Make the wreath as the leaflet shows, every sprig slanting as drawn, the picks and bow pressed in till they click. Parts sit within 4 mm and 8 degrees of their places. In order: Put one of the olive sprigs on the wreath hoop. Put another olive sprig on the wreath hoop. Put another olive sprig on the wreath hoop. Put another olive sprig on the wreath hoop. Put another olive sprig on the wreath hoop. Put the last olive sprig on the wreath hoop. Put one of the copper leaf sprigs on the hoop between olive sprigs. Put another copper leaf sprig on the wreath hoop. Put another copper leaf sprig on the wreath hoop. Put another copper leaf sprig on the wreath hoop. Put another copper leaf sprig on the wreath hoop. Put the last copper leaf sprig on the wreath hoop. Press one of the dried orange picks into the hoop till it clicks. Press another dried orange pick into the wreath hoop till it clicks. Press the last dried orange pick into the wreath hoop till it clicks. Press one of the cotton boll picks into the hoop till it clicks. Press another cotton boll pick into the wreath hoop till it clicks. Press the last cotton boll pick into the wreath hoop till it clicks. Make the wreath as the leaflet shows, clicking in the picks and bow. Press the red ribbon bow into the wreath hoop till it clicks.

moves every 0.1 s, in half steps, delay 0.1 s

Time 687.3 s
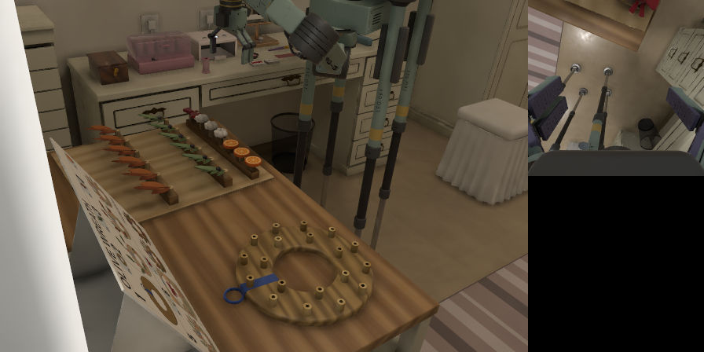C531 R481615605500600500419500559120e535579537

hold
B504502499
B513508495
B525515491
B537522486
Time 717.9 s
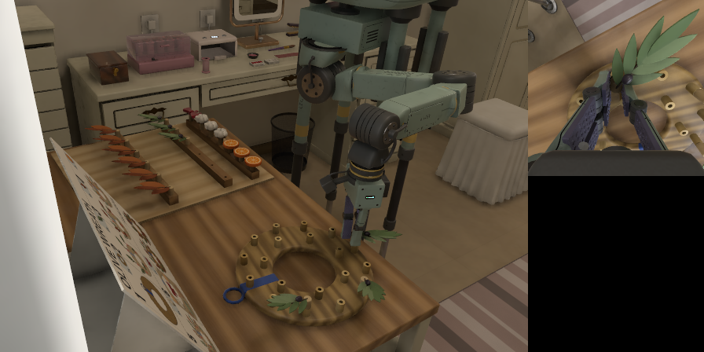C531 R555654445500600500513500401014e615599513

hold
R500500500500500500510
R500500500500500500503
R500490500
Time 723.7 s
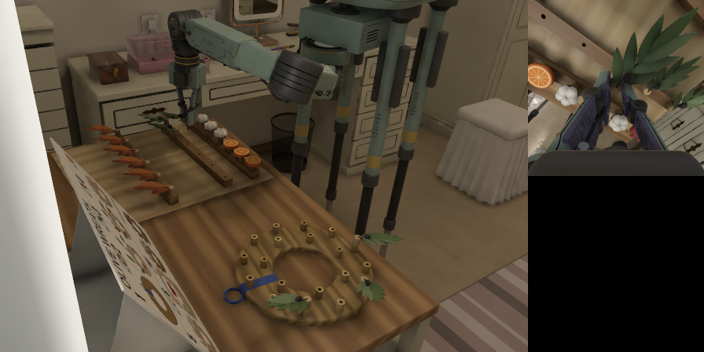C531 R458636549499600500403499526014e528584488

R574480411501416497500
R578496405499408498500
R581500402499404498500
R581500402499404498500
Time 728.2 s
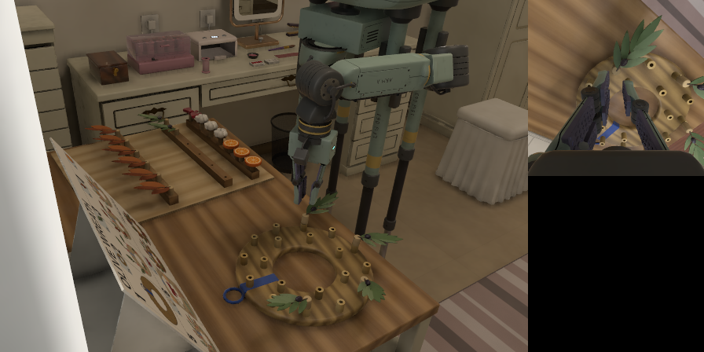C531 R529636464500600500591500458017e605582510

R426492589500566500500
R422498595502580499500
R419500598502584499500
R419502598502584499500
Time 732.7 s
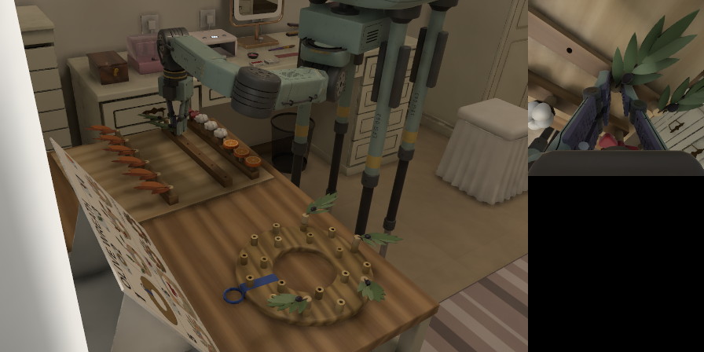C531 R446652566500600500406500534014e502596495

R501418497500496500500
R510420477500480500500
R523434452502460499500
R538458424502432499500
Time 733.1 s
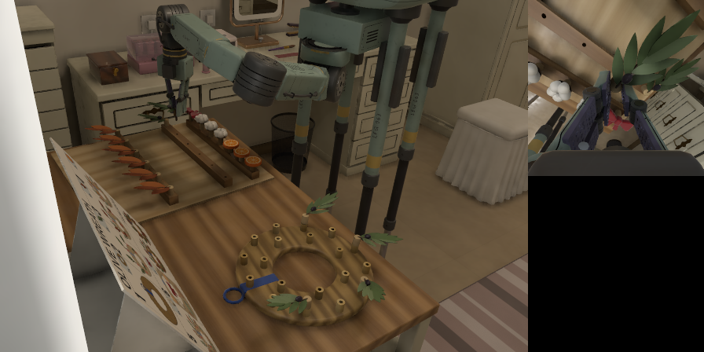C531 R448636563499600500403499525014e508588494

R548478405499410498500
R552494399499400498500
R551500397500398500500
R551500397500396500500
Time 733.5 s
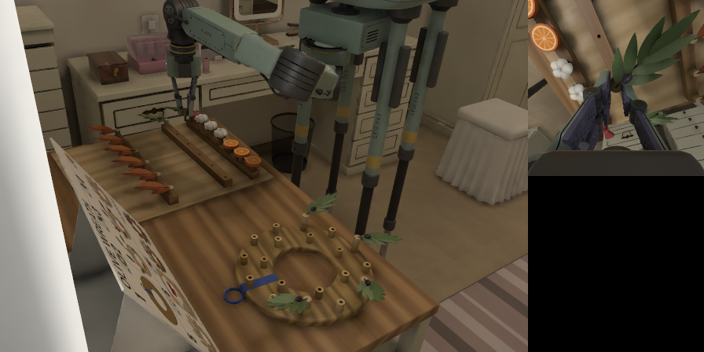C531 R457632543500600500408500460014e532583487

R552500399499398498500
R551500397499398498500e600492500
R551500397500398500500e589518496
R551500397500398500500e585514502
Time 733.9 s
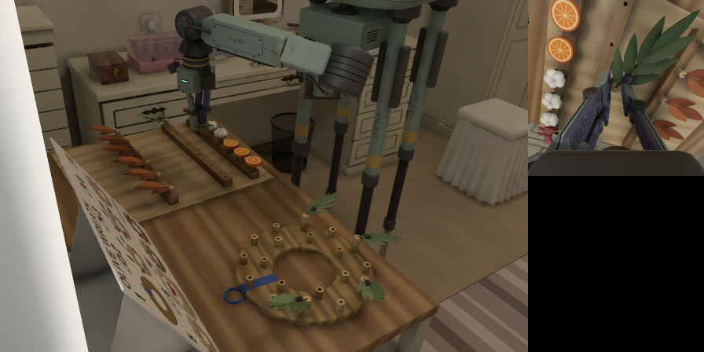C531 R468632521500600500461500408014e554583486

R550500400499400498500e580492515
R551500397497398499500e576480523
R551500397497398499500e565498517
R551500397497398499500e554512510
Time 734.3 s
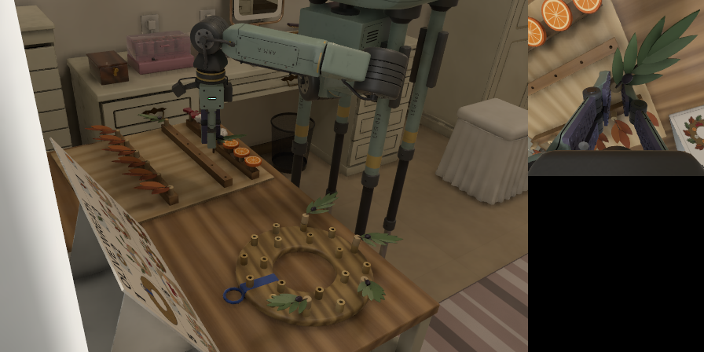C531 R479632499500600500534500406014e570582490

R552500399500398500500e547504515
R552500399500398500500e541486522
R553498396497396499500e534488519
R550498395497396499500e524510505
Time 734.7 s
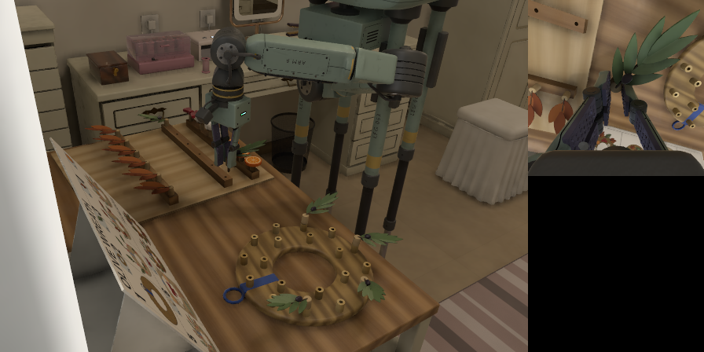C531 R490632477500600501589501454014e579581493

R550502395498396501500e518512501
R550510400500400500500
R548518405497402499500
R536532429497416499500
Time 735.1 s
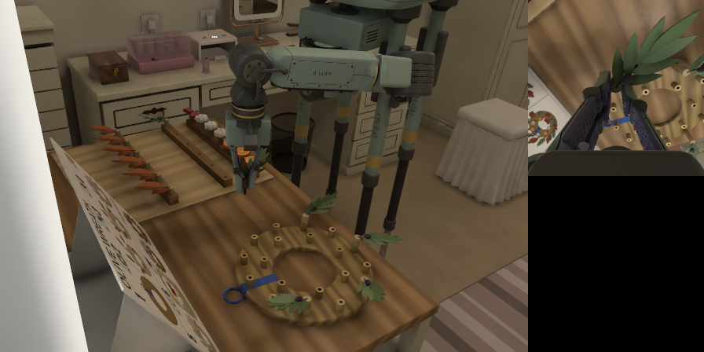C531 R501633455500600501596500528014e582582494

R519540458497438499500
R507528480498466501500
R500510494500488500500
R500500500500498500500
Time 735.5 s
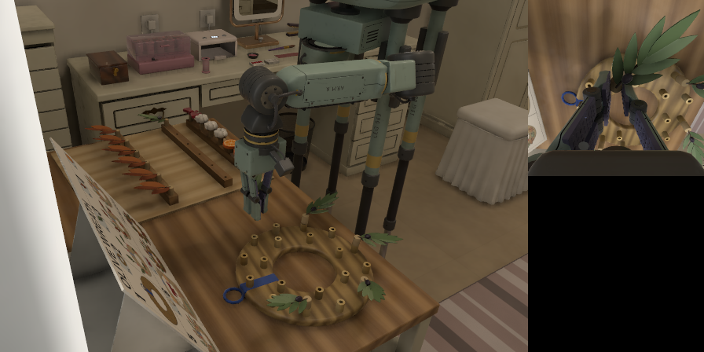C531 R505639447500600500578500562014e582583493

hold
R501504502
R499522503500498500500
R499540503500496500500
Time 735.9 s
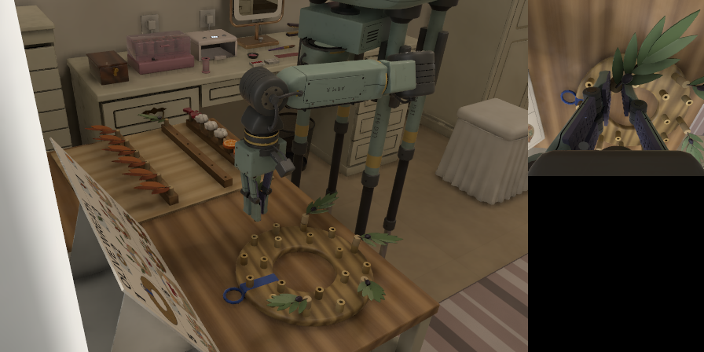C531 R505640447500600500578500562014e582584493

R499542503500496500500
R501534502
R500524500
R500518500
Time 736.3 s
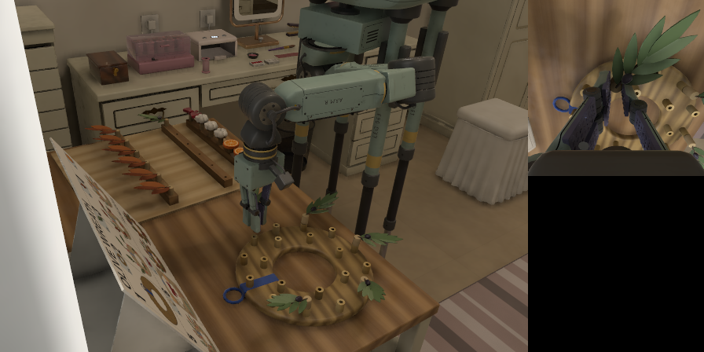C531 R505648448500600500577500564014e583587492

R500516500
R500516500
R501522502
R501524502
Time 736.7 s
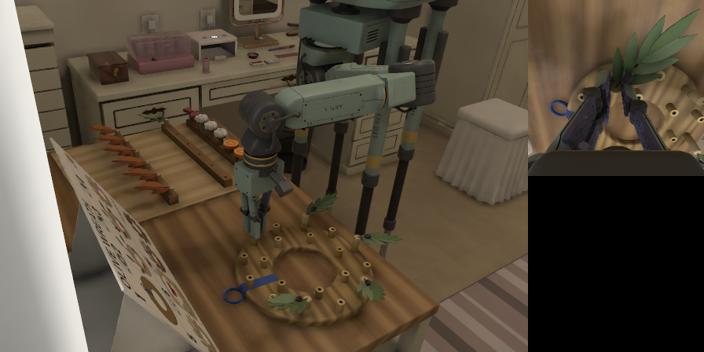C531 R505652448500600500577500564014e583588492

R501516502
hold
hold
hold
